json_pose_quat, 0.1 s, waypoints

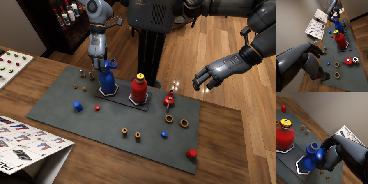R 509 -119 236, 0 1 -100, 99 17 0, 45, tips 16 15 123, 26 76 124, 6 77 124, -14 43 57. L 538 318 309, 1 0 -100, -51 86 0, 68, tips 16 -4 123, 27 -89 124, 6 -89 125, -13 -41 66. Base. Camera 910 147 704, -54 -13 -83, -28 96 4
{"right": {"position": [0.509, -0.119, 0.236], "rotation": [0.003, -0.645, -0.764, -0.001], "gripper": 0.045, "thumb": [0.016, 0.015, 0.123], "index": [0.026, 0.076, 0.124], "middle": [0.006, 0.077, 0.124], "ring": [-0.014, 0.043, 0.057]}, "left": {"position": [0.538, 0.318, 0.309], "rotation": [0.003, -0.265, 0.964, -0.001], "gripper": 0.068, "thumb": [0.016, -0.004, 0.123], "index": [0.027, -0.089, 0.124], "middle": [0.006, -0.089, 0.125], "ring": [-0.013, -0.041, 0.066]}, "base": [0.000, 0.000, 0.000]}

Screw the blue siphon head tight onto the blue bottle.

{"right": {"position": [0.511, -0.119, 0.234], "rotation": [0.002, -0.892, -0.452, -0.001], "gripper": 0.031, "thumb": [0.021, 0.046, 0.115], "index": [0.025, 0.061, 0.121], "middle": [0.006, 0.061, 0.121], "ring": [-0.013, 0.042, 0.057]}, "left": {"position": [0.539, 0.318, 0.309], "rotation": [0.002, -0.262, 0.965, 0.001], "gripper": 0.069}}
